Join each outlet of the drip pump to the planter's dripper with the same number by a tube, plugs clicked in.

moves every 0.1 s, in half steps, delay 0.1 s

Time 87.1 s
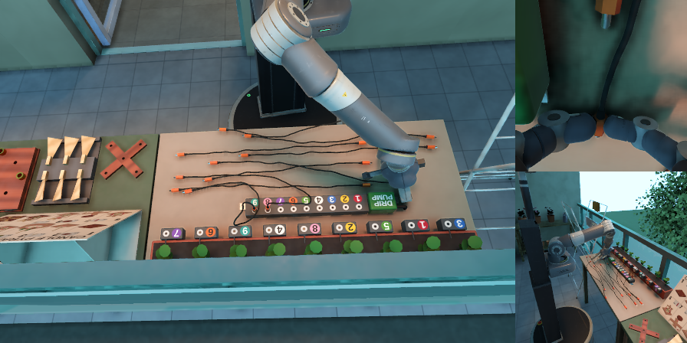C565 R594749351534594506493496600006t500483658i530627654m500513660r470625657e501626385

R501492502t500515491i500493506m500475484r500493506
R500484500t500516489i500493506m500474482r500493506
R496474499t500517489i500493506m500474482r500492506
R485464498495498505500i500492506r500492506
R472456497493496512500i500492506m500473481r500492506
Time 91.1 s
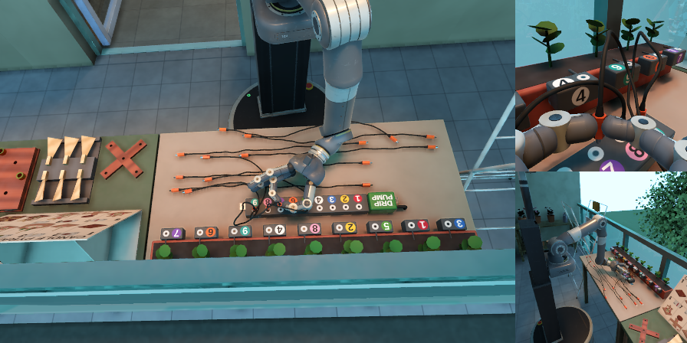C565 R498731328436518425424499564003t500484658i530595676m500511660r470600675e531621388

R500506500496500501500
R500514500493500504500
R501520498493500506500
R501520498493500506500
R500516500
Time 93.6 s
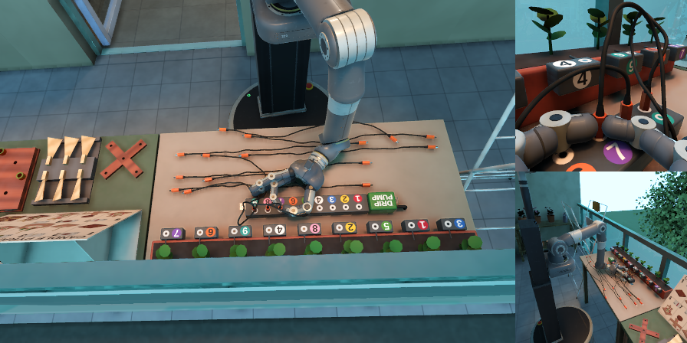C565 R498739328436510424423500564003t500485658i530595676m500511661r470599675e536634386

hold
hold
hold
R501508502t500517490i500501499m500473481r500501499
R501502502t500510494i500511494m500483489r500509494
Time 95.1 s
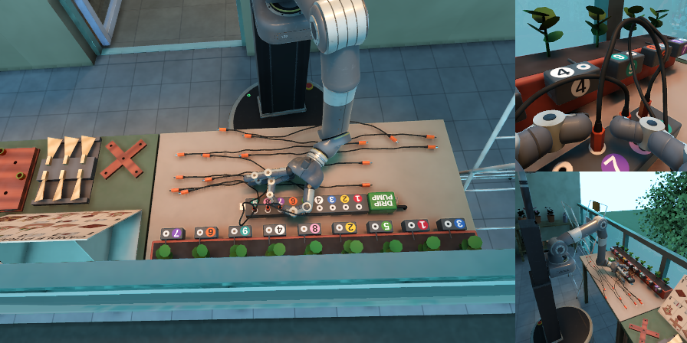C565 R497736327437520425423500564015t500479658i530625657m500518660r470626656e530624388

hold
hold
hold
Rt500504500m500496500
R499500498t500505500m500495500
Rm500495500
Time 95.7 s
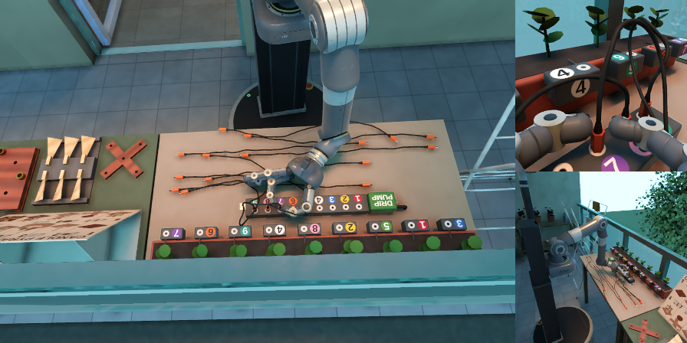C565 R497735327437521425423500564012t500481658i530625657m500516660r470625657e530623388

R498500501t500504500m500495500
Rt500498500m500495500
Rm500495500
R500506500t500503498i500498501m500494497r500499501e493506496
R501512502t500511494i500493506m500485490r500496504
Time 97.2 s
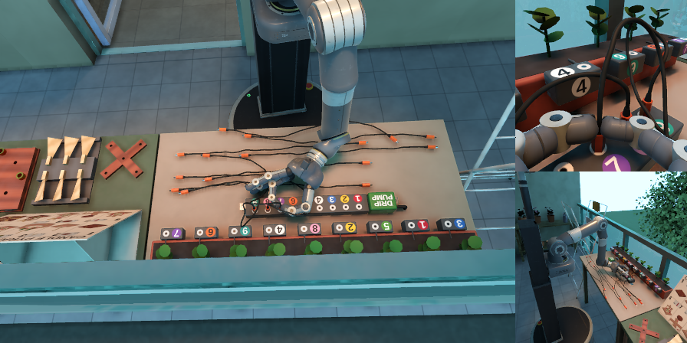C565 R497736327437520425423501564000t500485656i530602673m500509659r470603672e529624387

R501514504i500494503r500494503
R501506502
R500500500
R500498500t500516491r500497501
hold
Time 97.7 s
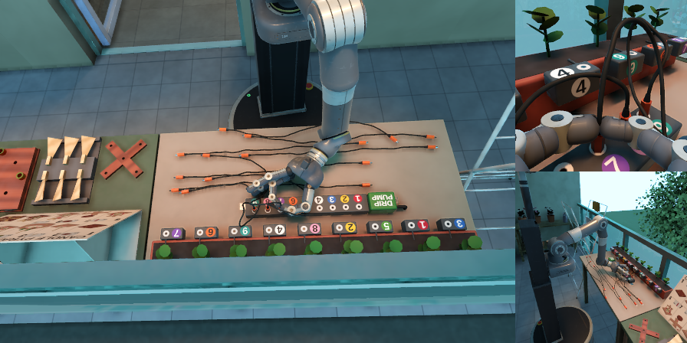C565 R497735327437521425423500564000t500486656i530595676m500508659r470597676e529623388

Rt500513493i500498501m500479487r500497501
Rt500510495i500495502m500484490r500494502
Rt500508496i500496501m500487492r500495502
R499502498t500504498i500506497m500493495r500505498
R499506498t500496500i500517491m500504498r500517491
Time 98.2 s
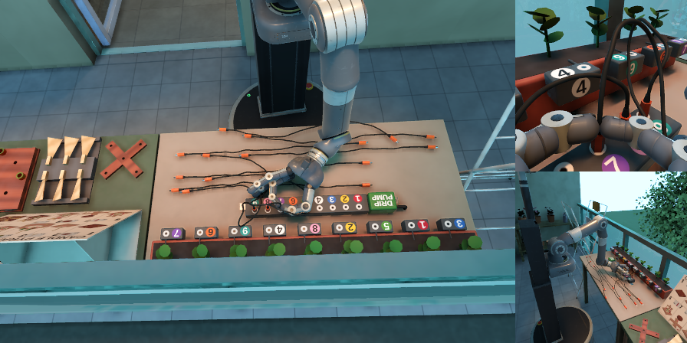C565 R498735327437521425423500564000t500486657i530591678m500509660r470591677e529623388

Rt500490502i500529482m500512500r500523488
Rt500490502m500512501r500518489
Rt500491502i500518487m500511502r500516489
Rt500496500i500507494m500504501r500511491
R500500500i500504497r500509492
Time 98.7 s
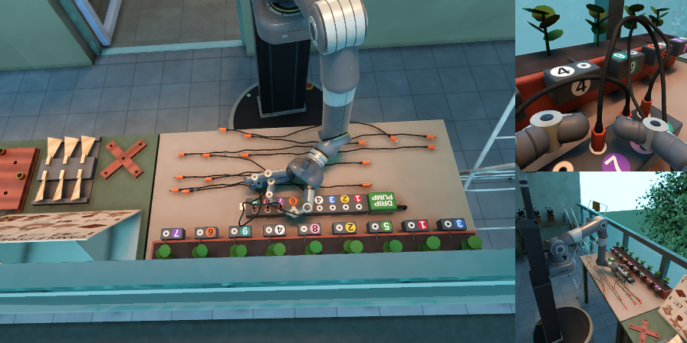C565 R497736327437521425423500564022t500476659i530623658m500522660r470619662e530624387

R501500502t500498499m500501500
R502498506r500504496
R505496511t500499500
R507496519m500501500r500505496
R510494524r500505496
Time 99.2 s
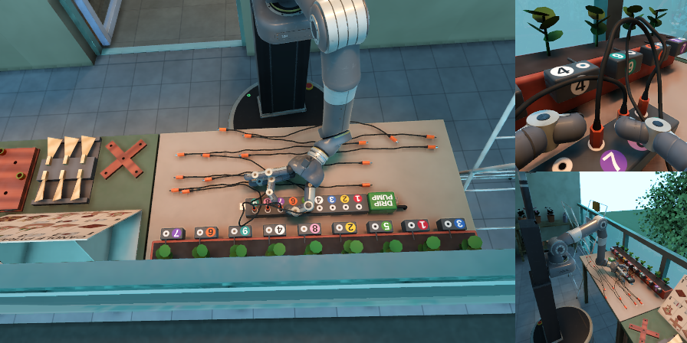C565 R498735329437521425423500564025t500474657i530625657m500523660r470621660e530623388

R513490534502502493500e498476509
R513486542506502484500r500501499
R508482539509504477500r500501499
R507484533511506470500
R507486527514508465500
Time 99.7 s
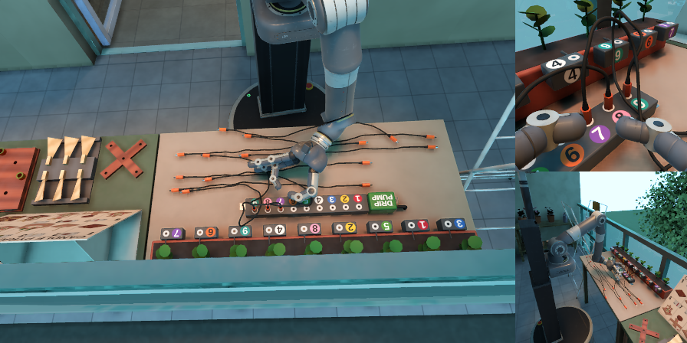C565 R501732339439533428425507566026t500474658i530625657m500524660r470624658e528614391

R507484527514508465500
R514486523514508467500e445436535
R522490519517510469500e449444536
R526492514517512469500e456450536
R532494510517512469500
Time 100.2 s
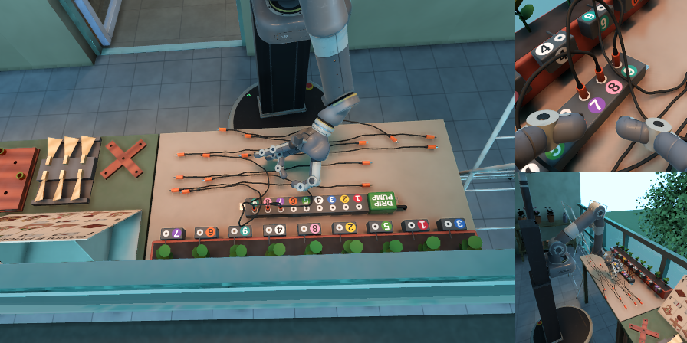C565 R506729346448560439436520574026t500474658i530625657m500524660r470624658e514595400

R533496508519514468500
R533496506519514468500
R534496506517514471500
R536498505517516471500
R538500503518518473500
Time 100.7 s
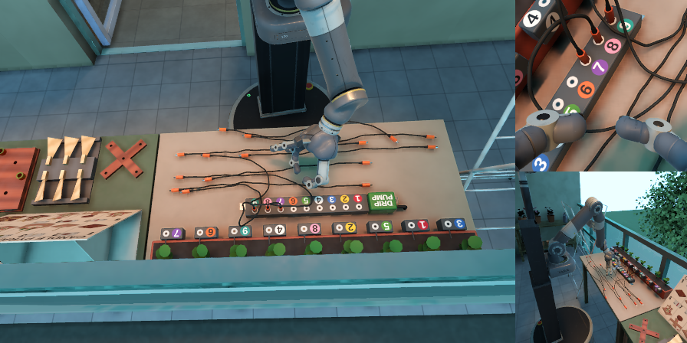C565 R514729348460580455452523584026t500474658i530625657m500524660r470624658e506586408

R535500501518520473500e469500502
R537500501518522473500e466506496
R537500501516522475500e469510493
R540500502514524476500
R538500503514526476500
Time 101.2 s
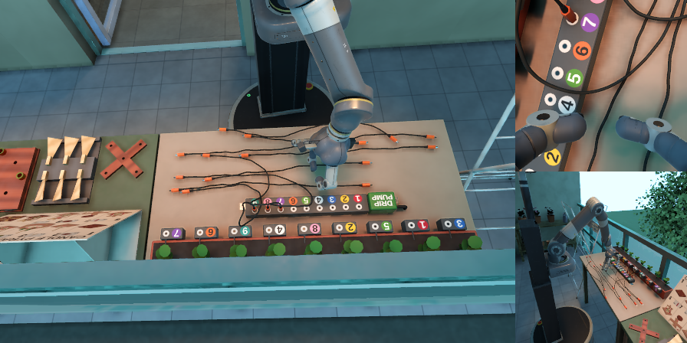C565 R527729350477595477478518596026t500474658i530625657m500524660r470624658e499586409

R537500501513526478500
R537502501511528480500
R538502503510530481500
R536500503508530481500
R538500503508530481500
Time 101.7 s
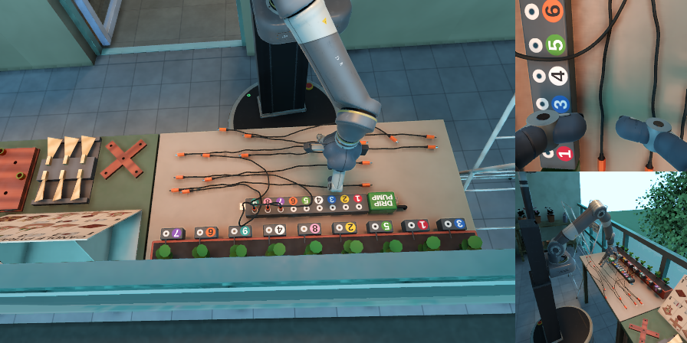C565 R538729351492599492508509599026t500474658i530625657m500524660r470624658e495590406

R538500503506532482500
R536500503502532483500
R536500503502532483500
R535500501500532484500
R535502501498532484500
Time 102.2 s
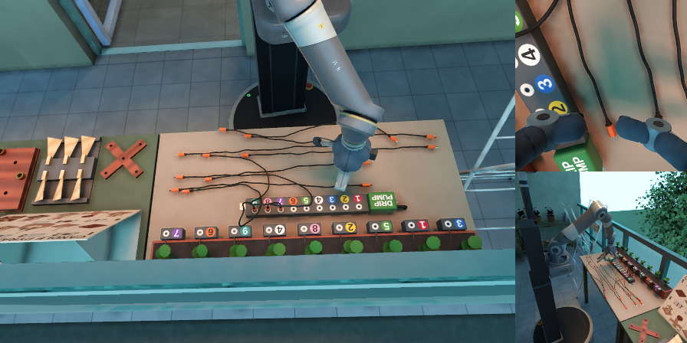C565 R549729351507600496539501592026t500474658i530625657m500524660r470624658e494591405

R536502503496532485500e501498502
R535502501494534485500e496500501
R533504500494534485500
R533506500494532485500
R532506498490530484500
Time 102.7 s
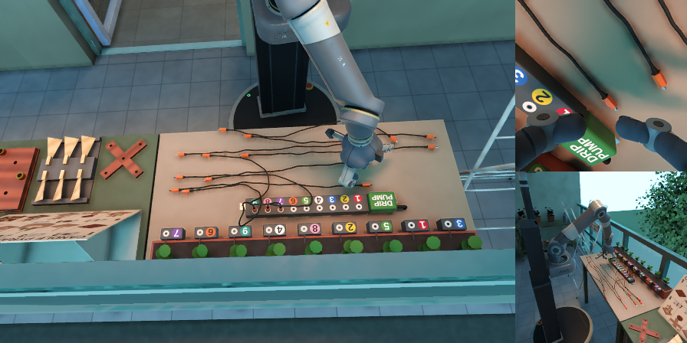C565 R559730351518597487567497574026t500474658i530625657m500524660r470624658e496590406

R531510498490530484500
R526512497490528486500
R520514497489524488500
R516516498489522490500
R511518495491518490500
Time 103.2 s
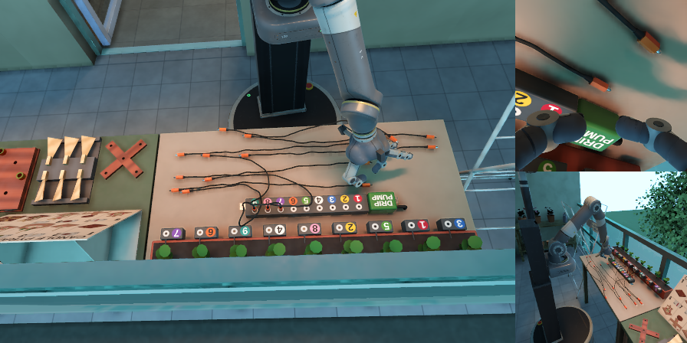C565 R566733350525593472584493554026t500474658i530625657m500524660r470624658e513585409

R506518492491516490500e589502516
R502518491492514494500e582506514
R502516493495508497500e557512506
R498514494498504499500e531510500
hold
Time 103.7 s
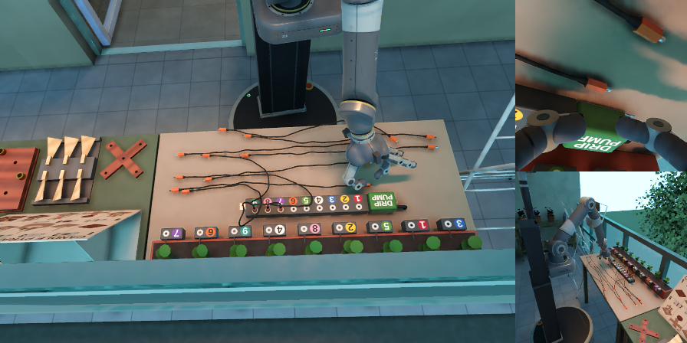C565 R568738348528589463589490544026t500474658i530625657m500524660r470624658e533586412

hold
hold
hold
R502508499
R503518497500502500500
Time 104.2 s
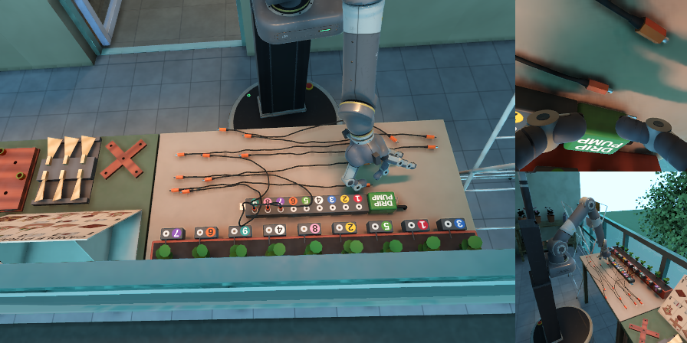C565 R568739348528589463590490543026t500474658i530625657m500524660r470624658e535587412

R503526497500506500500
R503530497500506500500
R504528499498504501500
R502524499498502501500
R500520500500502500500
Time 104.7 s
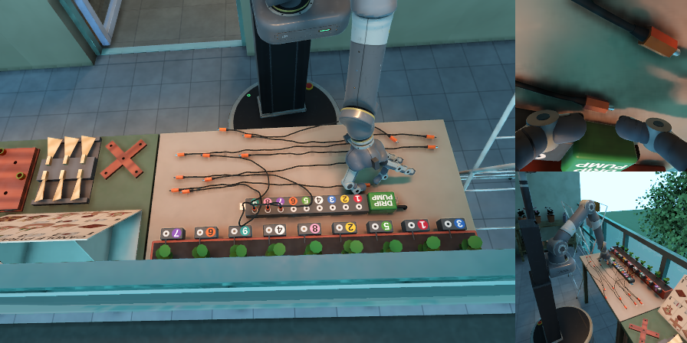C565 R569746347526589462591490540026t500474658i530625657m500524660r470624658e542592409

R499514502501500502500
R496506509502488501500
R496502517507476502500
R491500521507470504500
R493500520507470504500
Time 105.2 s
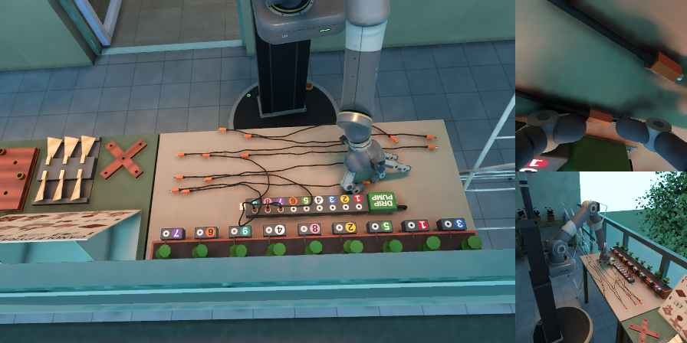C565 R568749350528590468586491550026t500474657i530625657m500524660r470623658e538594406

R496500517507474502500
R495502514507478502500
R495502514505480503500
R495504512505482503500e385534472
R498502507504484501500e371548472
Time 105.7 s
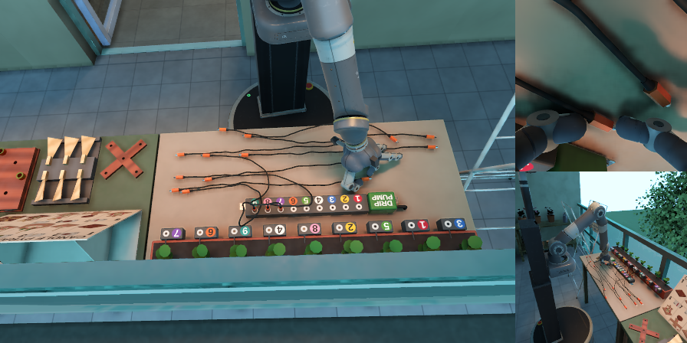C565 R567749355531593479573491568026t500474657i530625657m500524660r470623658e515596400

R494500502502486499500
R498500501501488502500t500499501e437534489
R503506497495492505500e497510495
R502510493490498509500e554484502
R505508497491500506500e552482503
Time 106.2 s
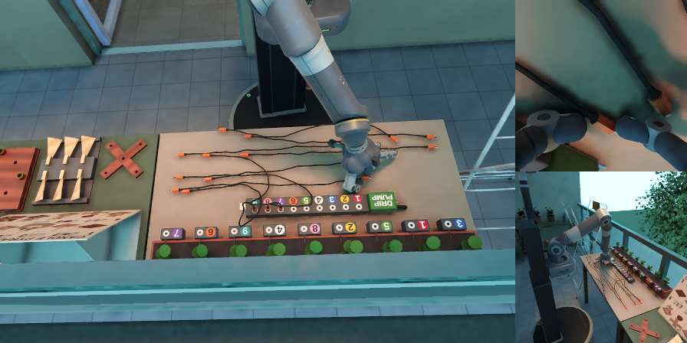C565 R566749354529594481565495576025t500475657i530625656m500524660r470623658e496604396

Re527494501
hold
Ri500497503
Rt500501501m500498500r500501499
R499504496t500504501m500495500
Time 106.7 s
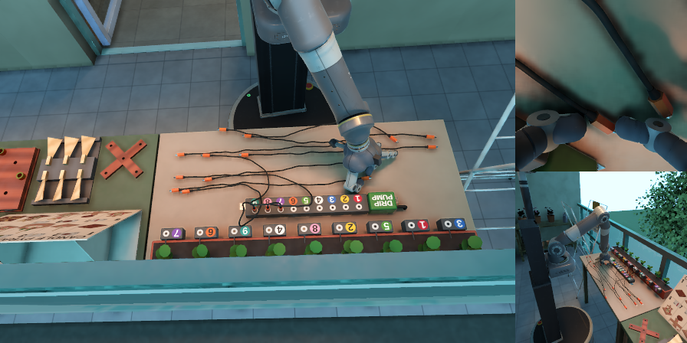C565 R567749354528594479565498576025t500475657i530627655m500523660r470623658e502601396

R499502496
Rm500495500
Rt500503501m500495500
Rt500500499m500497499
R499502498t500507497i500494505m500486493r500499501
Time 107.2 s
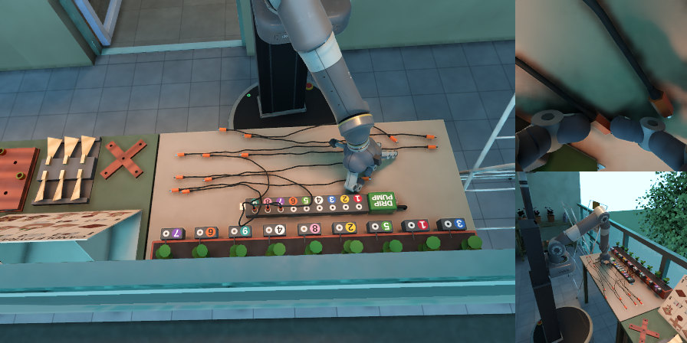C565 R567749354528594479565498576016t500478658i530627655m500518660r470623659e502601397

Rt500514493i500491508m500477486r500495504
R499500496t500516492m500476485r500492507
R498496494t500515493i500493506m500479487r500491507
R498492494i500493506m500478486r500492506
R498482494t500515492i500493506m500477486r500492505
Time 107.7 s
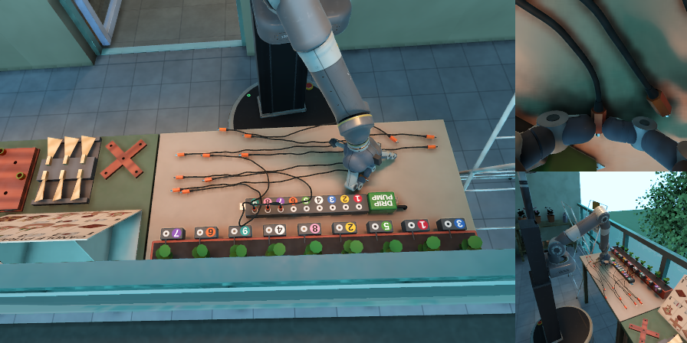C565 R567749355528594479565497576004t500483656i530624658m500511658r470614666e501601397

R499476496t500516492i500492506m500476485r500493504
R491466496498496507500t500514493i500492506m500479487r500493504
R483460496498492515500t500511494i500492506m500483490r500492505
R476462496498488523500t500508496i500492505m500487493r500492505
R472468495499484527500t500509495i500492505m500484491r500493504
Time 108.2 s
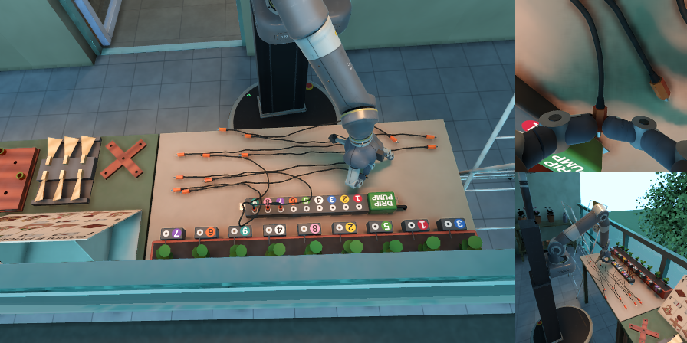C565 R564740353521595479562504579003t500484657i530612667m500511659r470603673e498597400

R469470493497482530500t500511494i500492505m500482489r500498501
R466474494498482532500t500513492i500492505m500479486
R467476494498482532500t500515491i500492505m500477484r500500499
R467478492498482532500t500516490i500493504m500475482
R463478493498482532500r500499500
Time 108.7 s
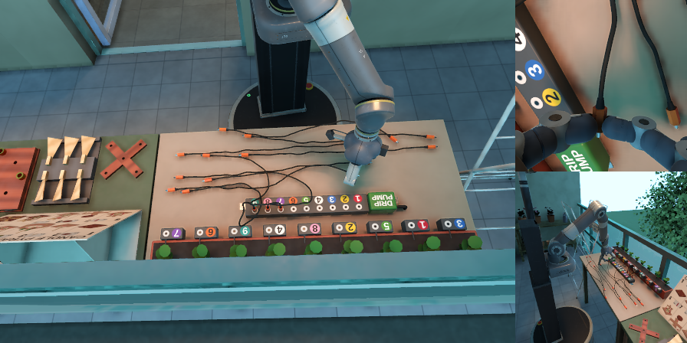C565 R554733352497597478543521588003t500484657i530600674m500511660r470598675e501591404

R463478493498482532500i500498501r500496501
R463480493498482532500e524494504
R463480493496482532500e523494502
R463480491496482532500
R463480493498484532500
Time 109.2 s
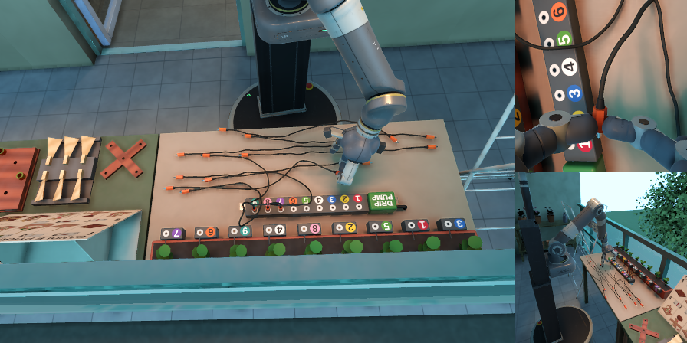C565 R543727350473592472518533593003t500484657i530597676m500511660r470594676e508589406

R463480493498484532500
R463478493498482532500
R463480493496482532500
R463482491495482530500
R465480491497482530500
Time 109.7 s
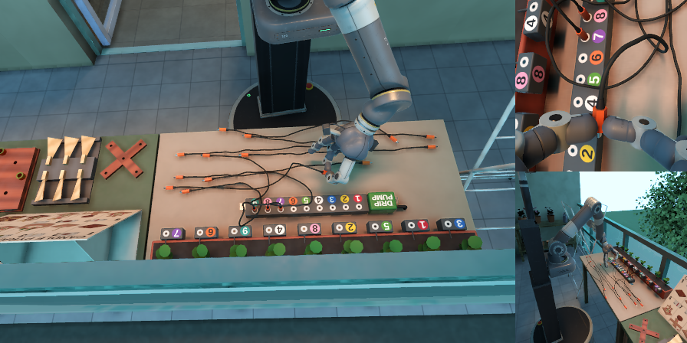C565 R533721348454582465494537593003t500484657i530597676m500511660r470594676e515587407

R463480491498482532500t500513492i500499500m500478485r500499501e516504498
R463480491496482532500m500479486e515508496
R462482489496484532500t500514491i500499500m500477484r500500501
R462486487497484530500t500512492i500497501m500479486
R461494485497482530500t500513492
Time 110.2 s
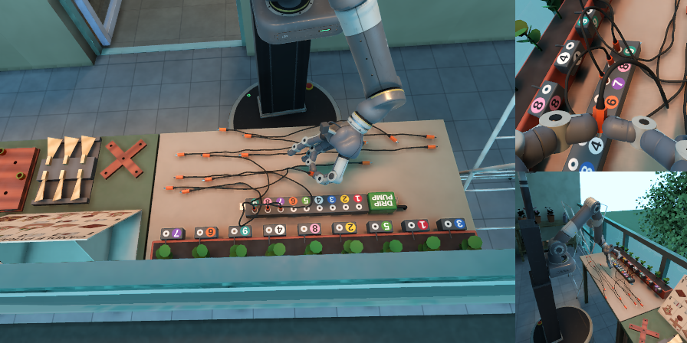C565 R521715344439563452465533588003t500484657i530596676m500511660r470594677e519588407

R462504481496482532500t500511493m500482488r500499500
R467512477496482532500
R474520478497482530500t500512492m500479486
R477526477497482530500t500514491m500477484r500501499e522554465
R484532477496482532500t500516490i500501500m500475482e525562462
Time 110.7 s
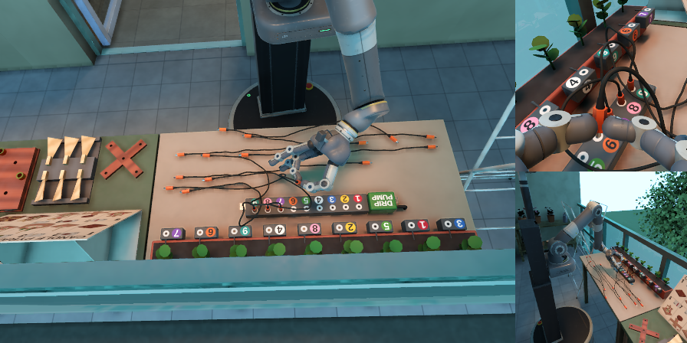C565 R512717338433542439442521579003t500484657i530594677m500511660r470593677e525595401

R488534478496482532500
R491536480497482530500r500501500
R493538479497482530500
R493536481498484523500
R496530485498490515500
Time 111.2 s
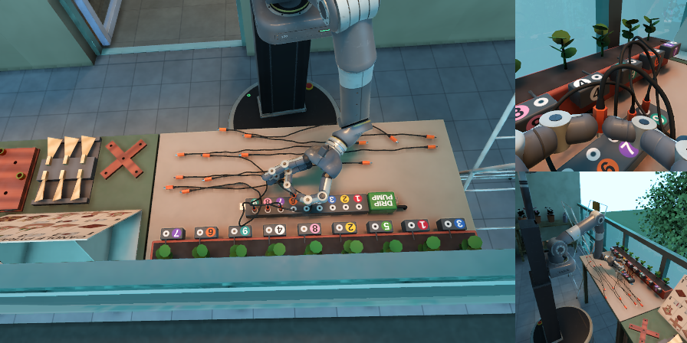C565 R509727331435521427426503567003t500485657i530595677m500511660r470595676e533614392

R497522488498496507500t500513492i500499500m500478485r500499500
R496516491499498502500t500511494i500497501m500481489r500496502
R497510497t500508496i500496501m500487493r500495502
Ri500498501r500498501
Ri500501500r500501499
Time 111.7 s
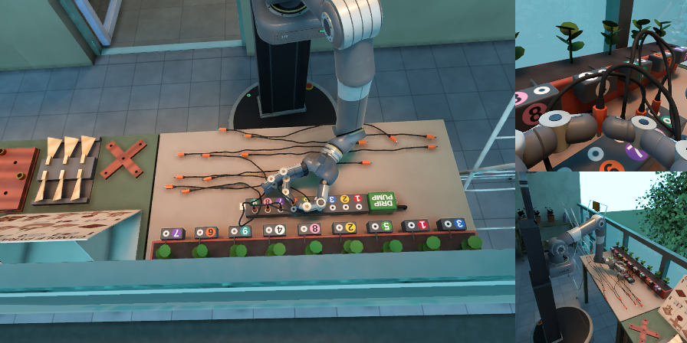C565 R508731329437517425423500564003t500484658i530592678m500511660r470591678e536622390

hold
hold
R499506498i500501499r500502499
R499514498e494514493
R499520496498500499500
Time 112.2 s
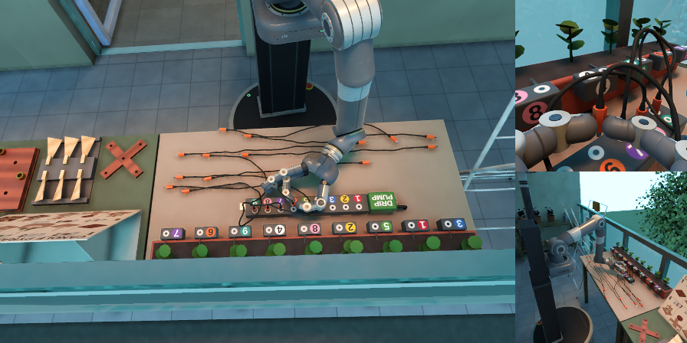C565 R508732329437517425423500564003t500484658i530593677m500511660r470593677e536623390

R497524497
R499522498498500499500
R499518498498500499500
R500512500t500509495m500485492r500501500
R500508500t500511494i500501500m500483490
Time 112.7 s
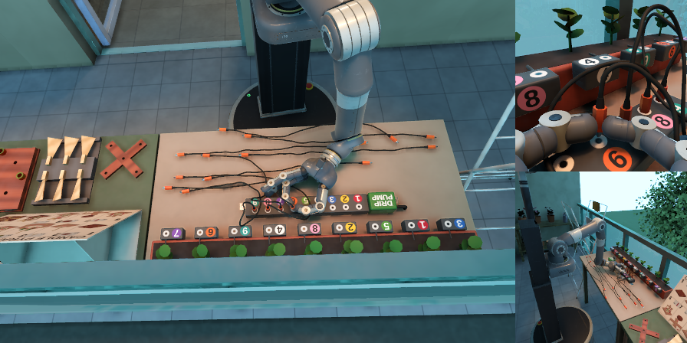C565 R508738328436516424424502565003t500484658i530594676m500511660r470594676e537629388

R500506500t500513493m500480488
R500508500t500515491m500478485
R500508500t500516490m500475483
R500508500t500518489m500473481
R498510501
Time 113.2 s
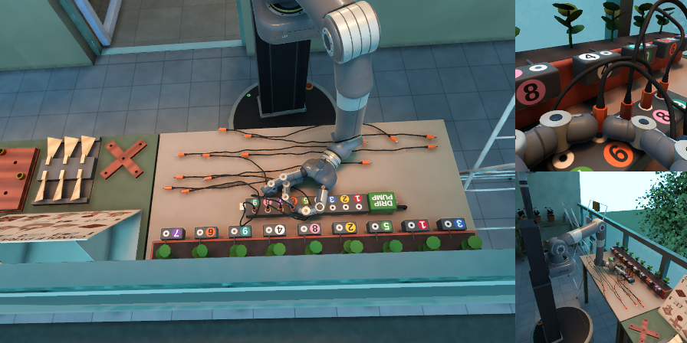C565 R508739328437516424424502564003t500485658i530595676m500511660r470594676e537631387

R498512501
hold
hold
R503508503
R506506509498500499500
